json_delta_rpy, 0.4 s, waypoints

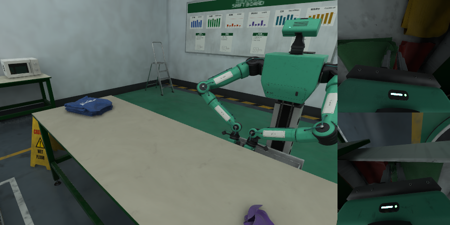R 410 -185 662, 33 8 -94, -94 0 -33, 17. L 419 -84 664, 33 -9 -94, 94 0 33, 18. Base. Camera 1565 293 1459, -68 -64 -37, -69 73 0

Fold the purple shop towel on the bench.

{"right": {"position": {"x": 2.1, "y": 0.2, "z": 53.1}, "rotation": {"roll": 0.2, "pitch": -1.4, "yaw": 0.0}, "grip": 0.18}, "left": {"position": {"x": -2.1, "y": 1.6, "z": 53.0}, "rotation": {"roll": 0.0, "pitch": -1.4, "yaw": 0.0}, "grip": 0.19}, "base": {"forward": 0.1, "left": -0.1, "turn_left": 0.0}}
